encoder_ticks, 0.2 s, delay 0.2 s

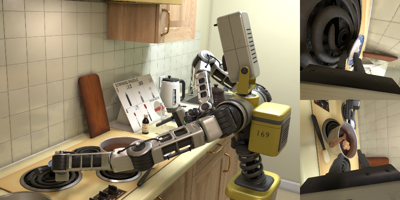R joints 122 -9 -109 128 -138 80 40, 342 126 181, 79 40 -47, 44 16 88, 44. L joints 58 48 -52 33 -51 64 4, 620 425 36, 62 -61 -50, 36 -35 87, 20. Torso joints 466. Base. Camera -375 1341 673, 52 -81 -25, -83 -55 4
3438,1946,804,3500,477,2957,2506,44,2711,2598,1457,2418,1472,2771,2088,20,466,0,0,2048

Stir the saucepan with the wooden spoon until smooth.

3438,1945,804,3500,477,2957,2506,44,2706,2611,1459,2433,1474,2771,2093,20,466,0,0,2048
